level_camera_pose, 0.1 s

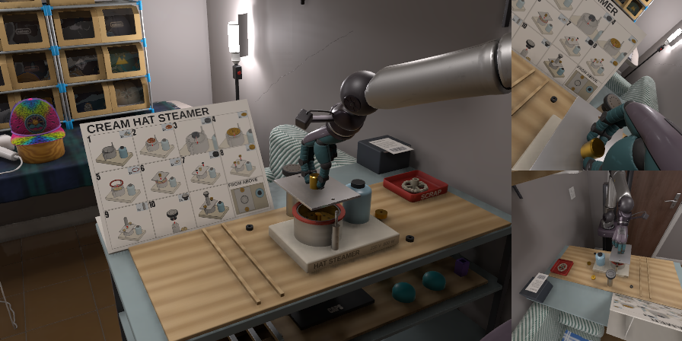R 117 414 892, 0 100 0, -44 0 90, 17, tips 15 31 124, 24 64 125, 6 63 125, -10 42 56, -22 41 51. Base. Camera 586, -1 40 92, 100 2 0
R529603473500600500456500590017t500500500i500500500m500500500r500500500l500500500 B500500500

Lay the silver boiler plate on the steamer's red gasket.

R531606474500600500456500590002t501514496i498492497m500494498l501500500
